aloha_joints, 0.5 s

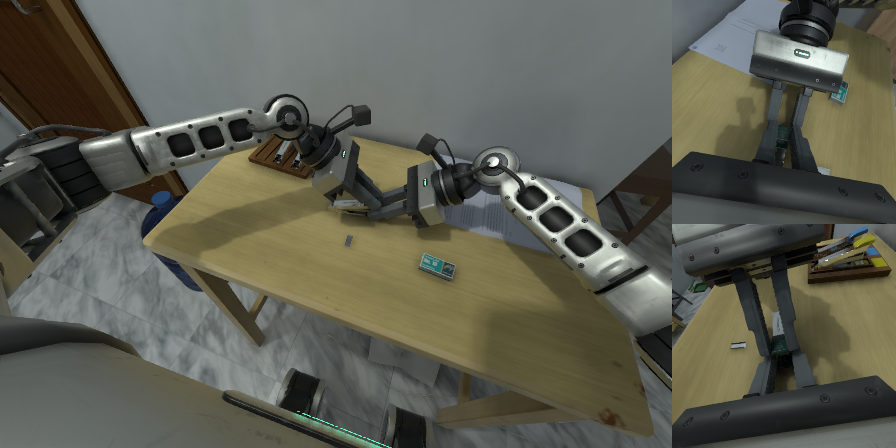R joints 49 20 -58 77 -83 63 -64, 467 54 16, -11 81 -58, 99 14 0, 22. L joints 58 44 -68 99 -85 55 -41, 466 62 45, 10 -70 -71, -99 -14 0, 18. Torso joints 303. Base. Head 18 52. Camera 111 22 419, 58 18 -79, 30 -95 0
[1.004, 0.767, -1.184, 1.723, -1.490, 0.959, -0.710, 0.16, 0.864, 0.342, -1.014, 1.336, -1.452, 1.105, -1.108, 0.20, 0.303, 0.000, 0.000, 0.000, 0.306, 0.913]

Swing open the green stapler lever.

[1.008, 0.783, -1.171, 1.737, -1.476, 0.965, -0.712, 0.13, 0.863, 0.342, -1.014, 1.337, -1.452, 1.106, -1.108, 0.12, 0.303, 0.000, 0.000, 0.000, 0.306, 0.913]
